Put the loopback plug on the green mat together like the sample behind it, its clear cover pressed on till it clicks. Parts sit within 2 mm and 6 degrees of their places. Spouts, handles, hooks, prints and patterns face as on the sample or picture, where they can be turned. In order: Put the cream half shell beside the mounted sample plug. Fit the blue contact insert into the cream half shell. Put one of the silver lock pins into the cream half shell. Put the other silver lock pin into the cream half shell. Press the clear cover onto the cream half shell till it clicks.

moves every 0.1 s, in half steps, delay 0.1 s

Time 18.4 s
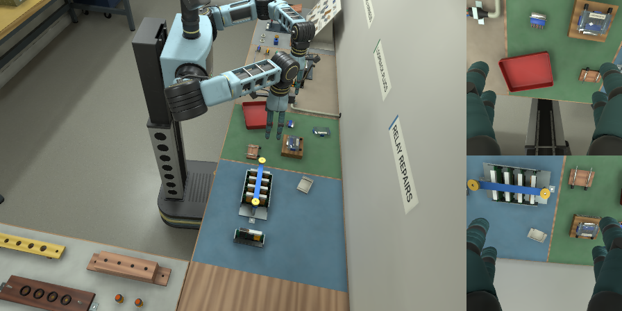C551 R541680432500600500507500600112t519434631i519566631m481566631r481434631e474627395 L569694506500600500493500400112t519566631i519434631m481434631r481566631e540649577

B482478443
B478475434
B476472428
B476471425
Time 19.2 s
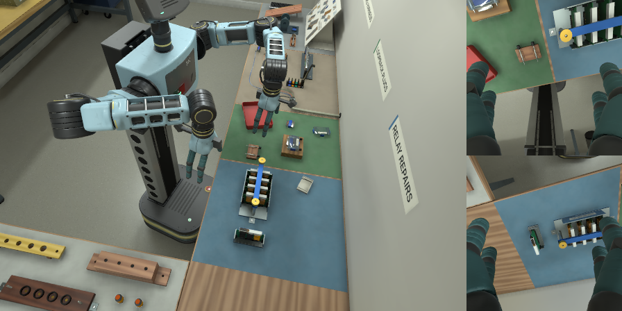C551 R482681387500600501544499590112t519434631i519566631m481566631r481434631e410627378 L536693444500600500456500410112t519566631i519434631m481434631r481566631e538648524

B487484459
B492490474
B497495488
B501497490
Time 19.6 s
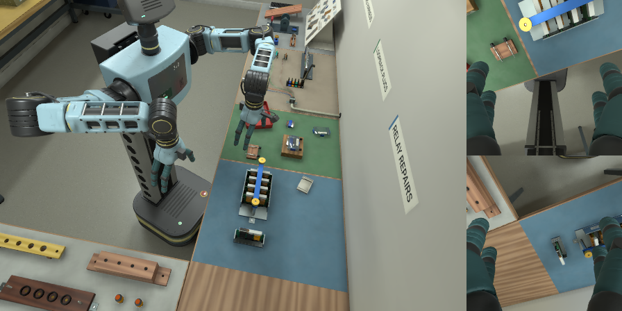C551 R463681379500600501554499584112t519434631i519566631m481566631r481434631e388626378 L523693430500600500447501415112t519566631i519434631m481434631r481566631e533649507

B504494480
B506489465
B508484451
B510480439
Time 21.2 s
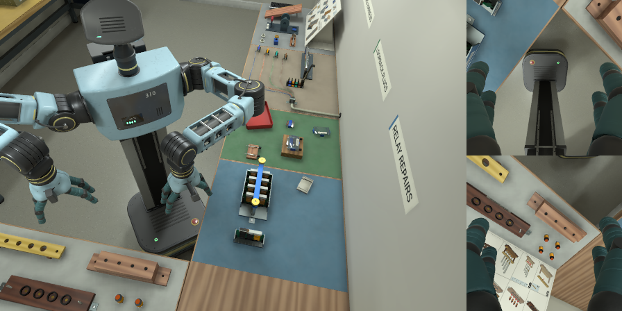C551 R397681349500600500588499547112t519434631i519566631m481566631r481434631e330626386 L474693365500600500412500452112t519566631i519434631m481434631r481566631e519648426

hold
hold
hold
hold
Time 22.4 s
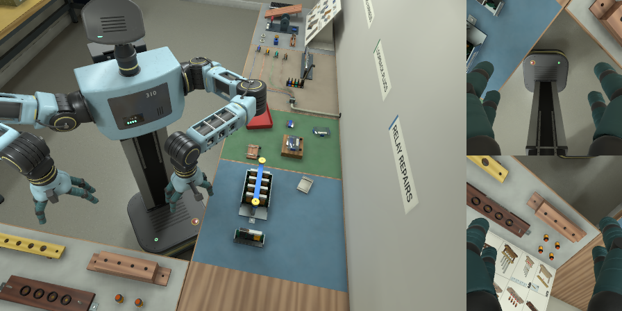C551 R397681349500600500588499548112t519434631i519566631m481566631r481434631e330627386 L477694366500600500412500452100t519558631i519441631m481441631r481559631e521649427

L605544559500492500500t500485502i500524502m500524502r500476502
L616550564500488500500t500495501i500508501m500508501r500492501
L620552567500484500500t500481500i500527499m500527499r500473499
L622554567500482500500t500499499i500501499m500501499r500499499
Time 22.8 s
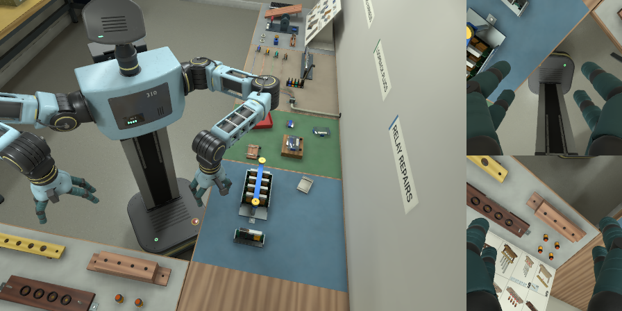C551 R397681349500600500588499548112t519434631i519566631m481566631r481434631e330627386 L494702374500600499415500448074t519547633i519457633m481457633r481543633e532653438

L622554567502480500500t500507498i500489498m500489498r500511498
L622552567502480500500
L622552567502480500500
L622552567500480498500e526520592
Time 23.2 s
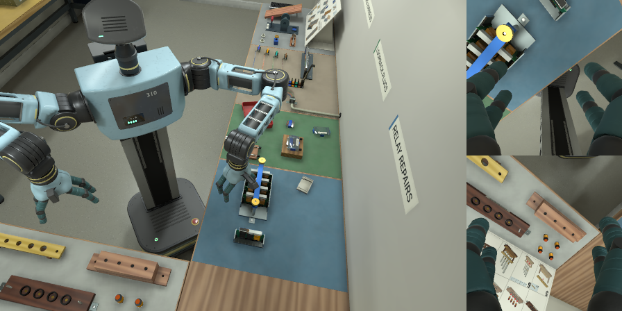C551 R397680349500600500588499548112t519434631i519566631m481566631r481434631e330627386 L514710385499600500421499439083t519551631i519451632m481451632r481549632e541658454

L622554567500478498500t500501500
L622552565500478498500
L622554565502480500500
L622554565502480498500
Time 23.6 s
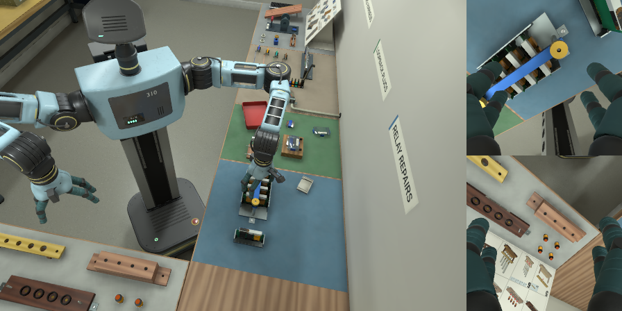C551 R397680349500600500588500548112t519434631i519566631m481566631r481434631e330627386 L534719395500600499429499430088t519552631i519448631m481448631r481552631e546662469

L622554567500480498500
L620552567500480498500
L620552567500480498500
L620552565500480498500
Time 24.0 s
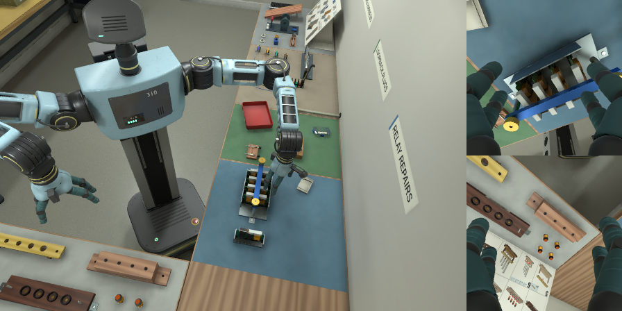C551 R397680349500600500588500548112t519434631i519566631m481566631r481434631e330626386 L554728405499600500437499422088t519552631i519448631m481448631r481552631e546665480

L622552565500480498500
L620552563500482498500
L613558560500484498500
L601564555500488498500
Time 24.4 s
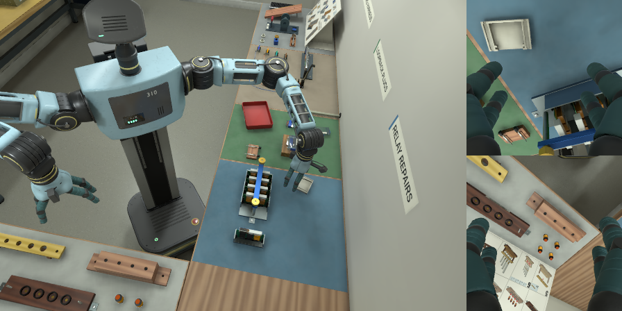C551 R397680349500600500588500548112t519434631i519566631m481566631r481434631e330626386 L574737415499600500446499416088t519552631i519448631m481448631r481552631e546668485

L577568542500492498500e504512477
L551566529
L528554515
L511538507
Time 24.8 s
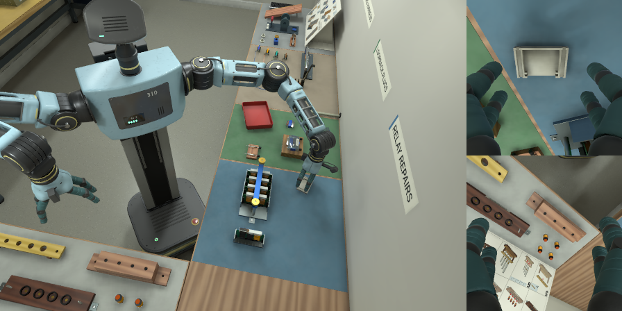C551 R397680349500600500588500548112t519434631i519566631m481566631r481434631e330627386 L587748422499600500450500414088t519552631i519448631m481448631r481552631e546670483

L502522502
L498510500
hold
hold
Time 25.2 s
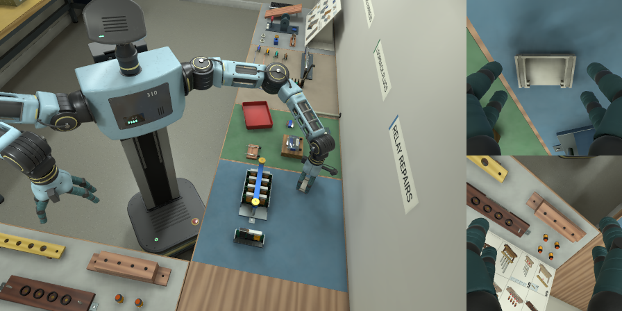C551 R397680349500600500588500548112t519434631i519566631m481566631r481434631e330627386 L588752422500600500449500414088t519552631i519448631m481448631r481552631e546671482

hold
hold
hold
L496496502
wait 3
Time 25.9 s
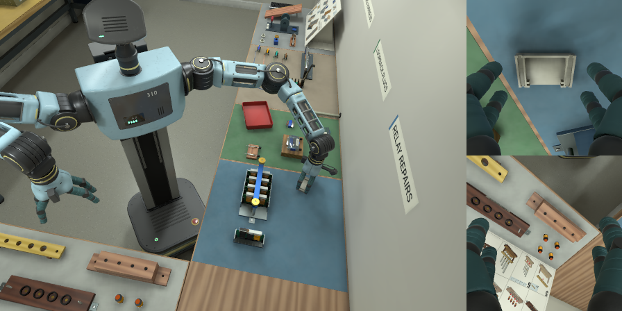C551 R397680349500600500588500548112t519434631i519566631m481566631r481434631e330627386 L587752422500600500450500414088t519552631i519448631m481448631r481552631e546671482

L496516498500498500500
L496532498
L496540498
L496534500
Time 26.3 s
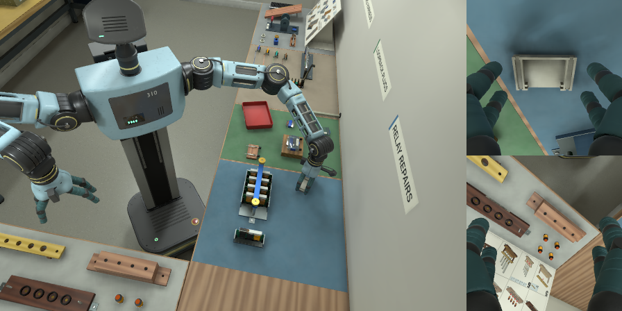C551 R397680349500600500588500548112t519434631i519566631m481566631r481434631e330627386 L587755422500600500450500413088t519552631i519448631m481448631r481552631e546672481

L496524500
L496514500
hold
hold
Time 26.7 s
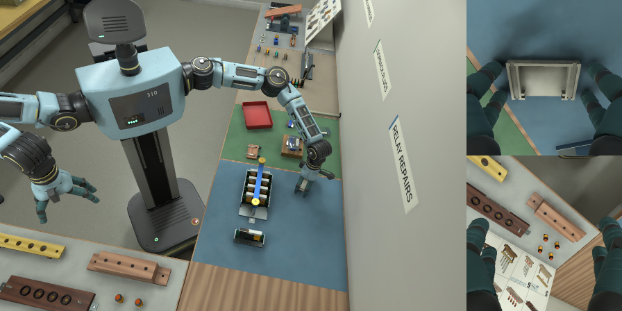C551 R397680349500600500588500548112t519434631i519566631m481566631r481434631e330627386 L587759422500600500450500413088t519552631i519448631m481448631r481552631e546674479

hold
Lt500493500i500506500m500506500r500494500
Lt500487500i500512500m500512500r500488500
Lt500487500
Lt500495500i500511500m500511500r500489500
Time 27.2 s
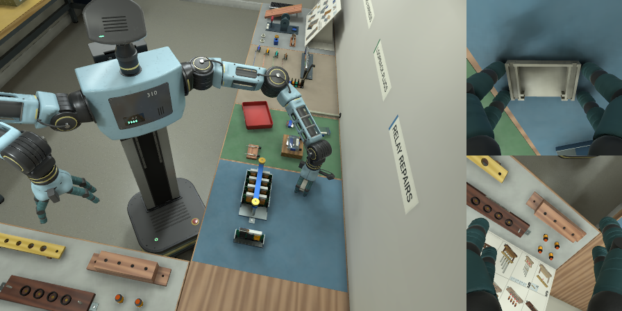C551 R397680349500600500588500548112t519434631i519566631m481566631r481434631e330627386 L587759422500600500450500413074t519544631i519454631m481454631r481545631e546674479

Lt500497500i500505500m500504500r500497500
Lt500490500i500514500m500514500r500487500
Lt500484499i500523498m500523498r500478498
Lt500483499i500526498m500525498r500476498
Lm500525497
Li500525497
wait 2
L498486502
L500472504
L506448515500496500500
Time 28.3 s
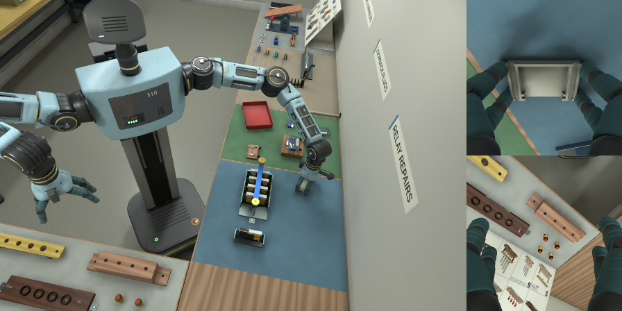C551 R397680349500600500588500548112t519434631i519566631m481566631r481434631e330627386 L587759422500600500450500413070t519542631i519456631m481456631r481543631e546674479

L514434533500492500500
L527438561500486500500
L538454590500478500500
L546474610500474500500
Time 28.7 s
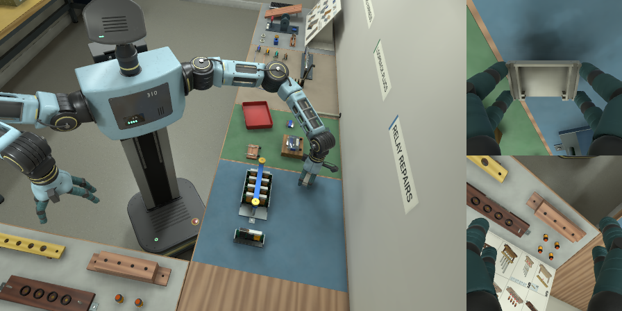C551 R397680349500600500588500548112t519434631i519566631m481566631r481434631e330627386 L589750426500600500453500411070t519542631i519456631m481456631r481543631e546671485

L551488617502470500500
L553500619502470500500
L551510617502470500500
L546528604500474500500
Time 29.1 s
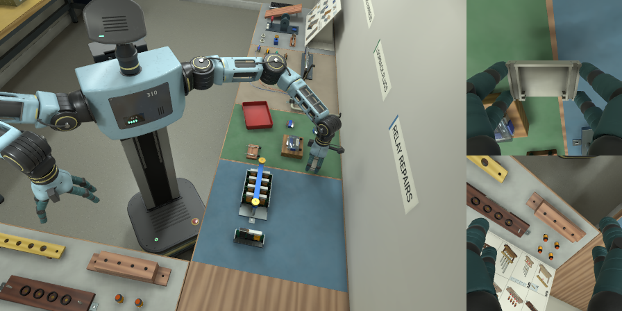C551 R397680349500600500588500548112t519434631i519566631m481566631r481434631e330627386 L597747444500600500468500405070t519542631i519456631m481456631r481543631e544670494

L536544585500480500500
L522550554
L511544529502494498500
L503534512
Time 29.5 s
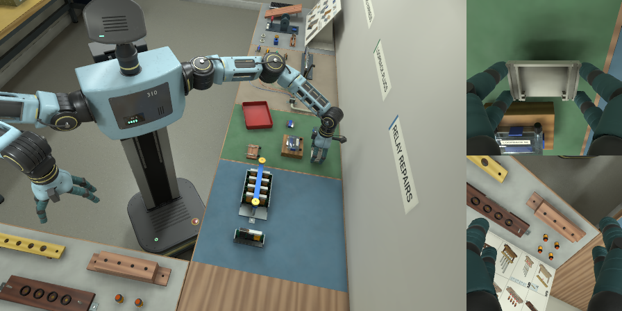C551 R397680349500600500588500548112t519434631i519566631m481566631r481434631e330627386 L604754458499600499480499402070t519542631i519456631m481456631r481543631e543671496

L498524502
L496516500
L496510500500500500500
L498506502
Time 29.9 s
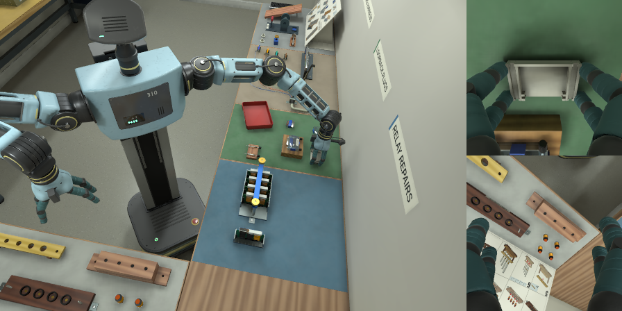C551 R397680349500600500588500548112t519434631i519566631m481566631r481434631e330627386 L605759460500600500481500402070t519542631i519456631m481456631r481543631e544672495

hold
hold
hold
L498498500t500488499i500519499m500519499r500483499
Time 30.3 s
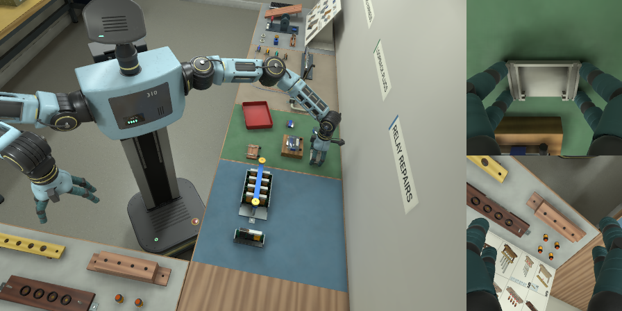C551 R397680349500600500588500548112t519434631i519566631m481566631r481434631e330627386 L605759460500600500481500402071t519543631i519456631m481456631r481543631e544673494

Lt500496500i500506500m500506500r500494500
L498494500t500501500i500499500m500499500r500501500
L498492500t500503500i500497500m500497500r500503500
L498484500t500505500i500495500m500495500r500505500
L496472502t500508500i500493500m500493500r500508500
L493444509t500506500i500496500m500495500r500506500
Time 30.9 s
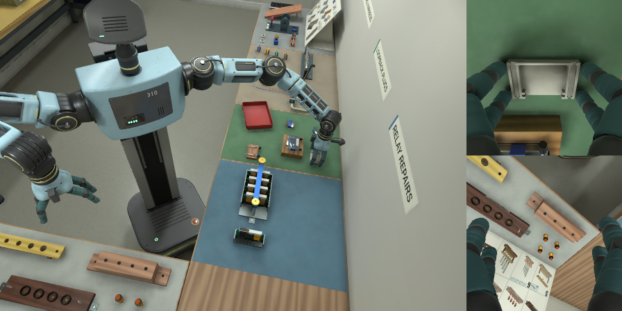C551 R397680349500600500588500548112t519434631i519566631m481566631r481434631e330627386 L605758460500600500481500402079t519547631i519452631m481452631r481547631e544673494

L488420519t500503500m500498500r500503500
L473416547500502502500
L456430577
L443458603500504504500
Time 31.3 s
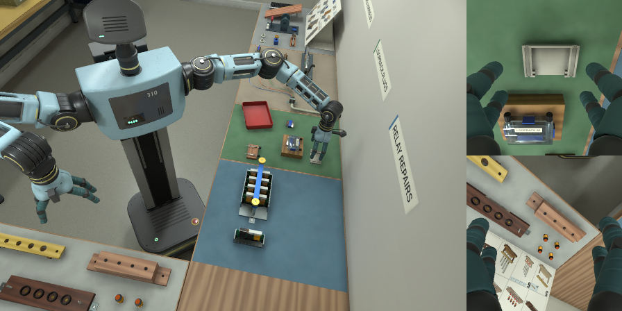C551 R397680349500600500588500548112t519434631i519566631m481566631r481434631e330627386 L603747464500600500480500402086t519551631i519449631m481449631r481551631e542669502

L436480616500504504500e443484603
L435496622500504504500e436488596
L433504622501504506500e431492588
L433506622501504506500
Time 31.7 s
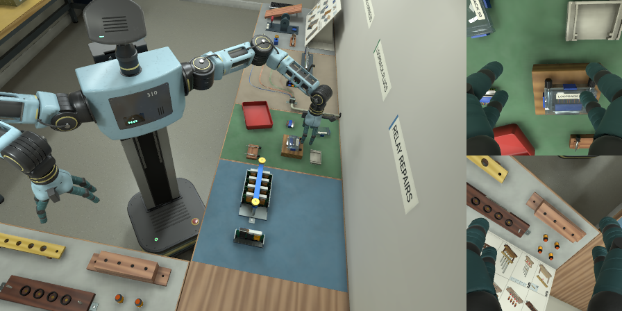C551 R397680349500600500588500548112t519434631i519566631m481566631r481434631e330627386 L593743482499600501478500402086t519551631i519449631m481449631r481551631e533666518

L433506622501504506500
L434508616500504504500
L439512607500504504500e435492551
L450520590
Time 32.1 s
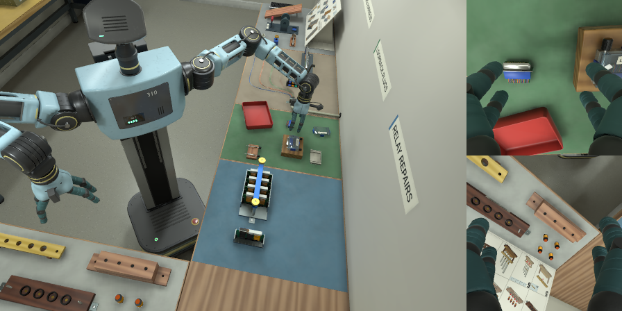C551 R397680349500600500588500548112t519434631i519566631m481566631r481434631e330627386 L583745501496600501476500403086t519551631i519449631m481449631r481551631e521664531

L461526569
L477528543
L488526521
hold
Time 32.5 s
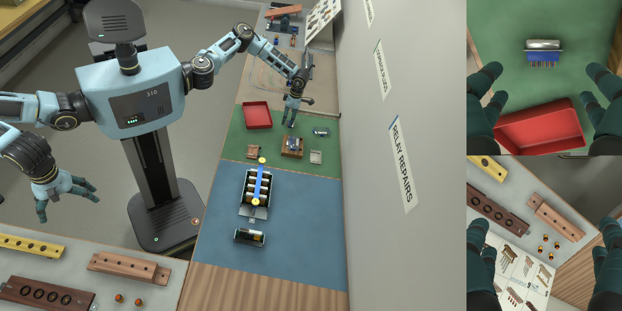C551 R397680349500600500588500548112t519434631i519566631m481566631r481434631e330626386 L577749512495600501475500403086t519551631i519449631m481449631r481551631e514663536

hold
hold
hold
L496516498t500494500i500505500m500505500r500495500
L496532496t500487500i500511500m500511500r500489500
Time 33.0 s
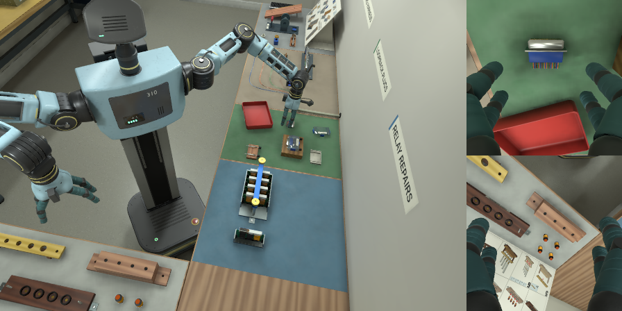C551 R397680349500600500588500548112t519434631i519566631m481566631r481434631e330627386 L577751513495600501475500403086t519551631i519449631m481449631r481551631e514663536

L495540494i500511500m500511500r500489500
L498536496t500495500i500510500m500510500r500490500
L498524498t500497500i500504500m500504500r500496500
L498514500500500500500i500501500m500501500r500499500
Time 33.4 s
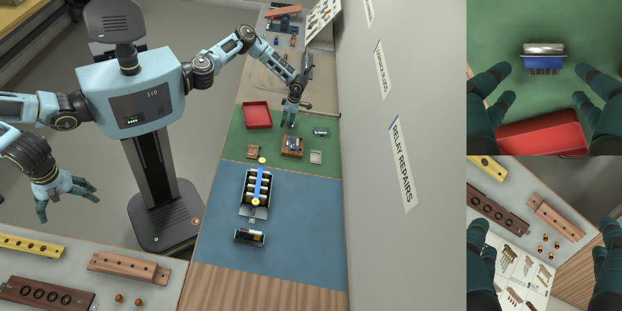C551 R397680349500600500588500548112t519434631i519566631m481566631r481434631e330627386 L577756512495600501475500403064t519540631i519459631m481459631r481541631e516664535

Lt500493499i500507499m500507499r500493499
Lt500499500i500501500m500501500r500499500
Lt500494500i500510499m500510499r500490499
Lt500502501i500499500m500499500r500501500
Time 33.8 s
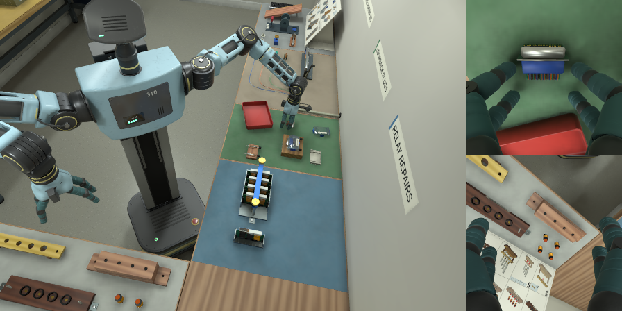C551 R397680349500600500588500548112t519434631i519566631m481566631r481434631e330627386 L577758512495600501475500403055t519535630i519464631m481464631r481536631e517665534

Lr500502500
hold
hold
Lt500488500i500512500m500512500r500488500
